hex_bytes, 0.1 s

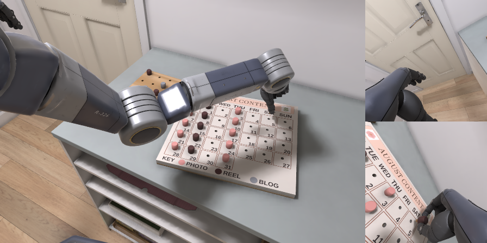R 245 522 580, 29 96 -4, 14 0 99, 6, tips 16 31 124, 16 59 126, 7 45 63, -10 42 56, -22 42 51. L -540 347 735, 0 100 0, -23 0 -97, 96, tips 15 12 123, 21 -106 124, 4 -106 125, -13 -107 122, -28 -104 102. Base. Camera 1353, -2 70 71, 100 3 0

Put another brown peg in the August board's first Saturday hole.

80D805834800800800FFF800800800800800800800800800800800800800800800800800800800800800000800800800800800800800800800800800800800800800800800800
